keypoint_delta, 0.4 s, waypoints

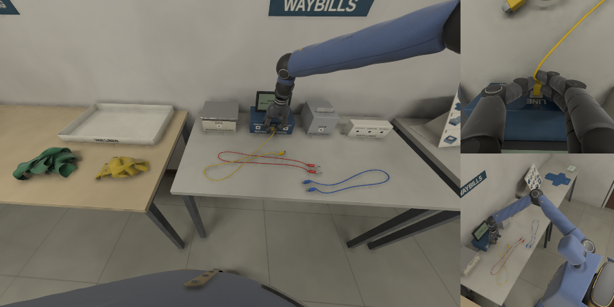R 238 579 716, 0 100 8, -100 0 9, 2, tips 0 -15 175, 15 3 175, -15 17 178. Base. Camera 638, 0 73 68, 100 0 0

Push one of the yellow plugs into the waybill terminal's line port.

R503501511496499502505499501t500531482i500481490m500473488 B500500500
